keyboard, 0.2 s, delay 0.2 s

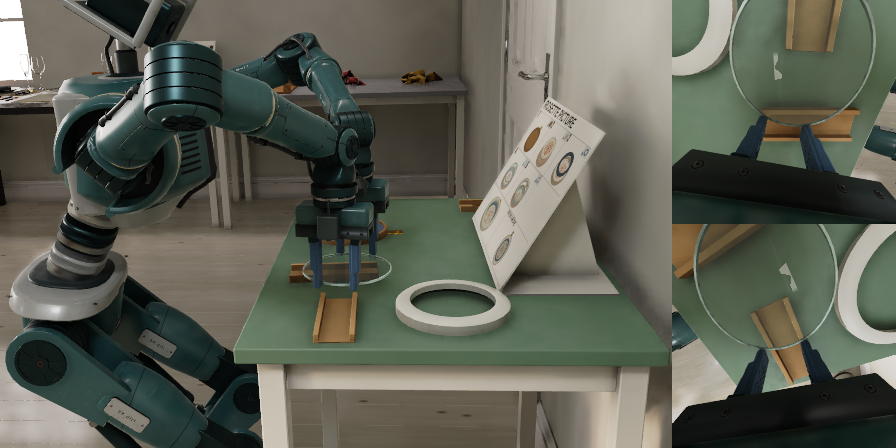R -15 410 1034, -2 100 -3, 97 1 -24, 46. L 21 411 1186, 1 100 3, -97 0 23, 46. Base. Camera 468, -1 29 96, 100 4 0

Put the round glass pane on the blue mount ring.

R> x1 L> x1 B 2 10 6.6
